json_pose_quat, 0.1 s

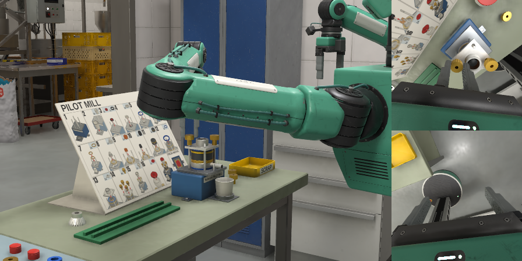R 418 -284 304, 0 0 -100, 0 -100 0, 110. L 500 290 173, 1 0 -100, -72 -69 0, 23. Camera -549 1366 440, 68 -71 -17, -72 -69 0
{"right": {"position": [0.418, -0.284, 0.304], "rotation": [0.000, 1.000, 0.000, -0.001], "gripper": 0.110}, "left": {"position": [0.500, 0.290, 0.173], "rotation": [0.000, -0.920, 0.393, -0.003], "gripper": 0.023}}

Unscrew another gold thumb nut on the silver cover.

{"right": {"position": [0.417, -0.284, 0.304], "rotation": [0.000, 1.000, 0.000, 0.000]}, "left": {"position": [0.500, 0.291, 0.173], "rotation": [-0.003, -0.989, 0.150, 0.000], "gripper": 0.000}}
